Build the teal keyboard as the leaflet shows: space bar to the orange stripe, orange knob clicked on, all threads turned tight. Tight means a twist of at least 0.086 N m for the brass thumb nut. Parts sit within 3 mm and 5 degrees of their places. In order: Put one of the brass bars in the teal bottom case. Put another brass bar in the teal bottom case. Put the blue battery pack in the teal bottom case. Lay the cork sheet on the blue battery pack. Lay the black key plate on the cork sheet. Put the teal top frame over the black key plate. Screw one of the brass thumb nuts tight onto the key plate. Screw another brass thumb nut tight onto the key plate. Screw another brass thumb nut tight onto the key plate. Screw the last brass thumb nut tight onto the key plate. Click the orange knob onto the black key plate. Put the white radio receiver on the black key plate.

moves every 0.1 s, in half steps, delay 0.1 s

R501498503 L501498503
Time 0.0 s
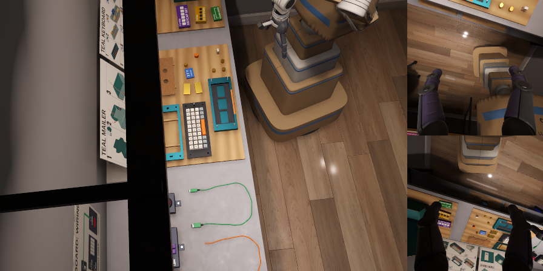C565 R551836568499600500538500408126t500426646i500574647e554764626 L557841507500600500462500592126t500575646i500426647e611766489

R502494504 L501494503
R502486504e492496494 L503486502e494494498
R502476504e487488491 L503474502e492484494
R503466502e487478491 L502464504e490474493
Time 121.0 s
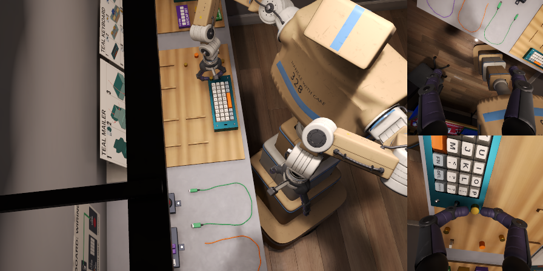C565 R493896500500600500406500466019t500481630i500517631e500787538 L548790339500600500445500583126t500575646i500426647e602720327

R502496497498382499500i500501500
R504496498499384497500
R503496499500384500500
R503498499500382500500t500501500
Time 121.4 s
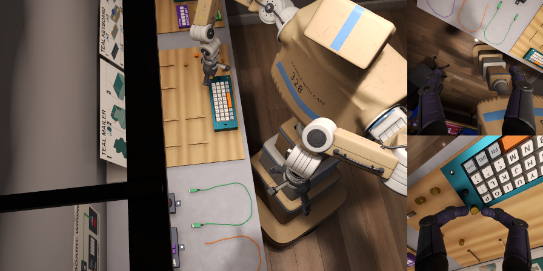C565 R494896500500600500465500406020t500481630i500518631e500787538 L548790339500600500445500583126t500575646i500426647e602720327

R503498499500384500500
R503496499500384500500e495496497
R504496501500382500500
R504496501500384500500
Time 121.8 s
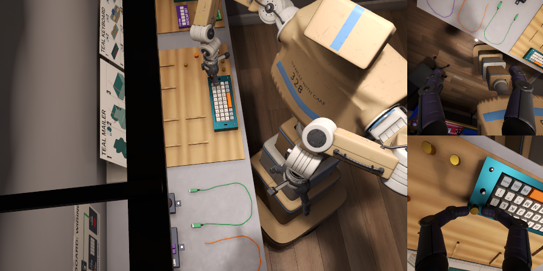C565 R494896500500600500551500414019t500482630i500518631e500787538 L548790339500600500445500583126t500575646i500426647e602720327

R504498501500384500500
R502498501500386500500
R502496501500382500500
R503496499500382500500
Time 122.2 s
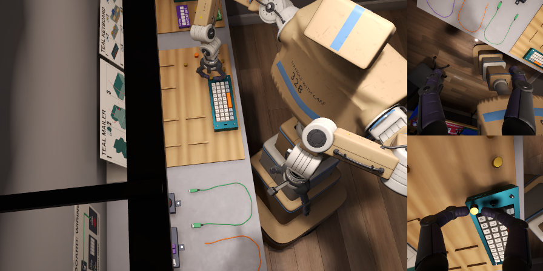C565 R494896500500600500600500496019t500482630i500518631e500786538 L548790339500600500445500583126t500575646i500426647e602720327

R503496499500384500500
R502496501500382500500
R502498501500386500500
R502498501500386500500
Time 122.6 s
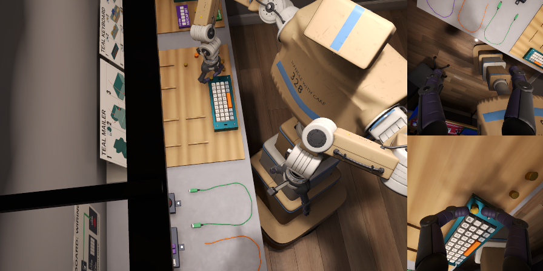C565 R494896500499600500574501567019t500482630i500518631e500786539 L548790339500600500445500583126t500575646i500426647e602720327

R503496499500382500500e495496497
R503496499500382500500
R501496498500382500500
R502498501501384498500
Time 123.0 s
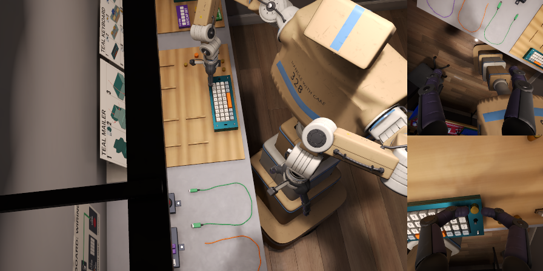C565 R493896500499600500485500599019t500482630i500518631e500786538 L548790339500600500445500583126t500575646i500426647e602720327

R500496500501390498500
R501496498500432500500
R503498499498476499500
R503498499
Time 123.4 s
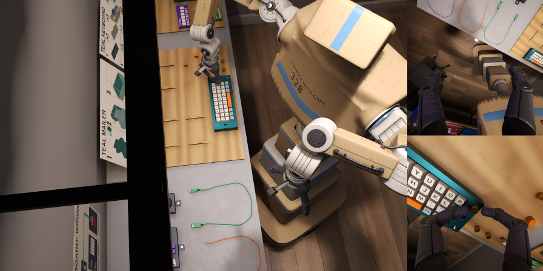C565 R493896500500600500431499572019t500482630i500518631e499786538 L548790339500600500445500583126t500575646i500426647e602720327

hold
Rt500505500i500495500
hold
Ri500495500
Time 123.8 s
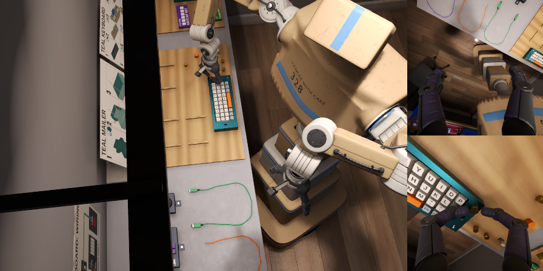C565 R493896500500600500429500571018t500483630i500517631e499786538 L548790339500600500445500583126t500575646i500426647e602720327

R503496499501502503500t500498500i500495500
R502496501501512503500t500501499i500496498
R503496502500552500500t500506496i500489493
R504496501500596500500t500511493i500484489
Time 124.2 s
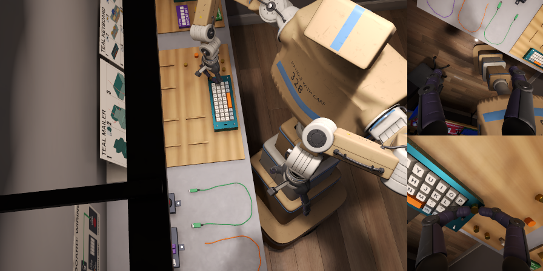C565 R493896500499600500432500573012t500484630i500513631e500786538 L548790339500600500445500583126t500575646i500426647e602720327

R503496499500616500500t500511493i500484490
R504496498502620501500t500512493i500483490
R503496499502618501500
R503496499499618502500t500512493i500482489e498496499
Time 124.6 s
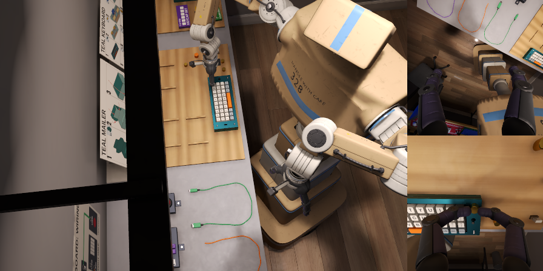C565 R493896500500600500505500600010t500485630i500512630e500786538 L549790339500600500445500583126t500575646i500426647e602720327

R503496499501616503500
R503496499502620501500
R503496499500620500500
R503496499500618500500
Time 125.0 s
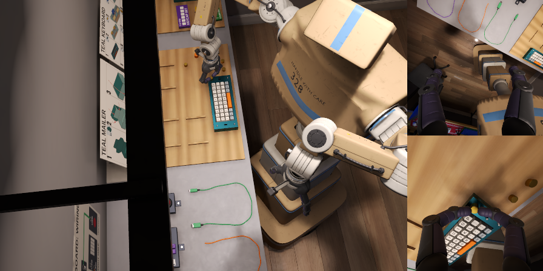C565 R494896500500600500581500559010t500486630i500512630e500786538 L548790339500600500445500583126t500575646i500426647e602720327

R503496499502620501500
R503498499502618501500
R503498499500618500500
R503498499500620500500
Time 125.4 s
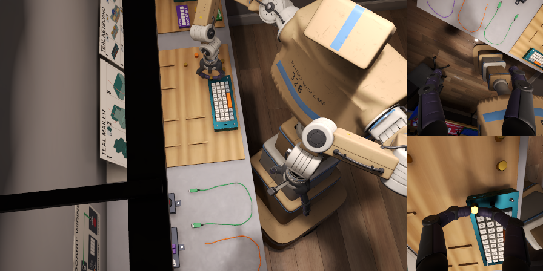C565 R494896500500600500597500475010t500486630i500512630e500786538 L548790339500600500445500583126t500575646i500426647e602720327

R503498499502616501500
R503498499502616501500
R503498499499618502500e495496497
R503498499499618502500
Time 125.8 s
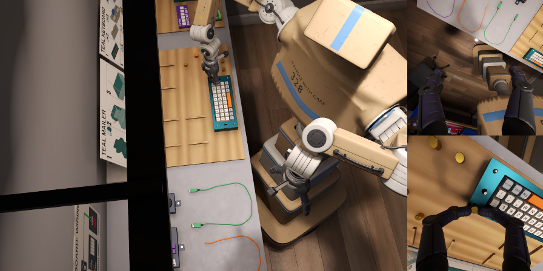C565 R493896499500600500541500409010t500486630i500512630e500787538 L548790339500600500445500583126t500575646i500426647e602720327

R503498499500620500500
R503498499500618500500
R503498499502620501500
R503498499502618501500
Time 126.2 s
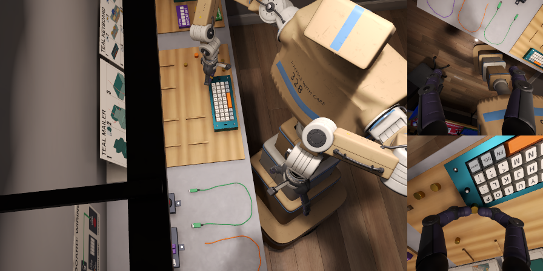C565 R493896500500600500454500411010t500486630i500512630e500786538 L548790339500600500445500583126t500575646i500426647e602720327

R503498499500620500500
R504498501499618502500
R504498501501618503500
R503498499500610500500
